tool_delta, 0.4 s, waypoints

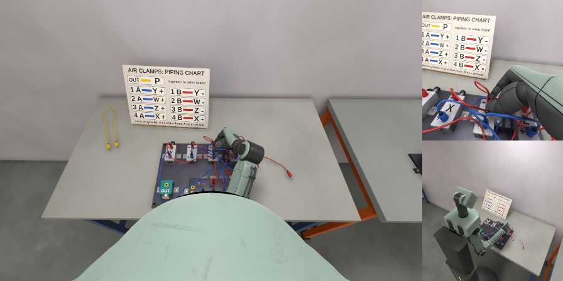R 22 734 469, -51 85 10, 18 -1 98, 0, tips 20 43 149, 21 69 151, 8 54 76, -13 52 67. Base. Head 0 56. Camera 811, 0 83 56, 100 0 0

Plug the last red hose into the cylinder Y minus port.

R496500505500500500501t502522492i504477491m500500500r500500500 B500500500
